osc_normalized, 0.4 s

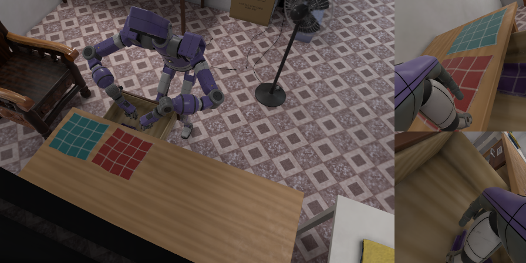R 444 -94 732, 19 0 -98, 2 100 0, 30, tips 15 16 124, 15 78 125, 6 44 75, -10 40 66. L 548 105 882, 9 -11 -99, -67 72 -14, 14, tips 15 -26 124, 15 -67 125, 6 -43 74, -10 -40 66. Base. Camera 1186 679 2184, -48 -19 -86, -39 92 1

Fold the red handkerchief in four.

[-0.006, -0.005, 0.340, 0.051, 0.067, -0.279, 0.37, 0.000, 0.000, 0.000, 0.000, 0.000, 0.000, 0.000, 0.000, 0.000, 0.000, 0.000, 0.000, 0.000, 0.000, 0.000, 0.000, 0.000, 0.000, 0.70, 0.000, 0.000, 0.000, 0.000, 0.000, 0.000, 0.000, 0.000, 0.000, 0.000, 0.000, 0.000, 0.000, 0.000, 0.000]
